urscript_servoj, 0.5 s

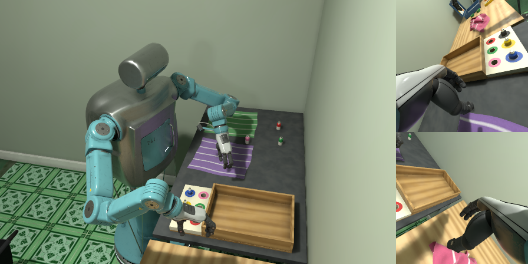R joints 64 44 -19 90 69 -94 -16, 576 -323 210, 0 0 -100, 79 61 0, 65, tips 15 7 125, 21 87 125, 4 87 125. L joints 56 43 -52 135 46 -86 39, 425 112 110, 0 0 -100, -83 56 0, 39, tips 15 -20 124, 22 -73 125, 4 -74 125. Torso joints 252. Base. Camera 982 -846 1072, -48 66 -58, 83 56 -4
servoj([1.1193, 0.7625, -0.3254, 1.5634, 1.1981, -1.6407, -0.2793]) # right
rq_move(83) # right
set_thumb([0.015, 0.007, 0.125]) # right
set_index([0.021, 0.087, 0.125]) # right
set_middle([0.004, 0.087, 0.125]) # right
servoj([0.9822, 0.7535, -0.9088, 2.3632, 0.8036, -1.4928, 0.6795]) # left
rq_move(153) # left
set_thumb([0.015, -0.020, 0.124]) # left
set_index([0.022, -0.073, 0.125]) # left
set_middle([0.004, -0.074, 0.125]) # left
set_torso([0.252])
set_base([0.000, 0.000, 0.0000])

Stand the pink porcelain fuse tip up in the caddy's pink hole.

servoj([1.1216, 0.7630, -0.3258, 1.5652, 1.1979, -1.6431, -0.2775]) # right
rq_move(82) # right
set_middle([0.004, 0.088, 0.125]) # right
servoj([0.8155, 1.2509, -0.7243, 2.3576, 1.0386, -1.1355, 0.5221]) # left
rq_move(154) # left
